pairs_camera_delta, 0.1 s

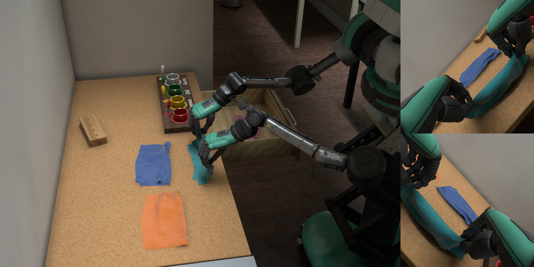R -5 4 1609, -19 82 53, -91 5 -41, 0, tips 15 38 125, 22 49 125, 4 48 125, -13 47 121, -27 49 109. L 35 88 1470, -19 83 52, 98 22 1, 0, tips 15 -48 122, 20 -62 124, 3 -56 125, -13 -55 122, -27 -58 110. Base. Camera 1763, -1 -83 -56

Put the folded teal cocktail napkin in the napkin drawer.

R: position x=+15 y=+10 z=+9 rotation rx=-0.5 ry=-1.9 rz=+2.9 thumb thumb_x=+2 thumb_y=+22 thumb_z=-9 index index_x=-2 index_y=-13 index_z=-5 middle middle_x=+0 middle_y=-6 middle_z=-3 ring ring_x=+0 ring_y=+0 ring_z=+0 little little_x=+0 little_y=+1 little_z=+0 | L: position x=+17 y=+11 z=+9 rotation rx=-0.5 ry=-1.9 rz=+2.9 thumb thumb_x=+1 thumb_y=-15 thumb_z=-7 index index_x=+0 index_y=+7 index_z=-2 middle middle_x=+1 middle_y=+5 middle_z=-2 ring ring_x=+0 ring_y=-1 ring_z=+0 little little_x=+0 little_y=+0 little_z=+0 | base forward=+0 left=+0 turn_left=+0.0
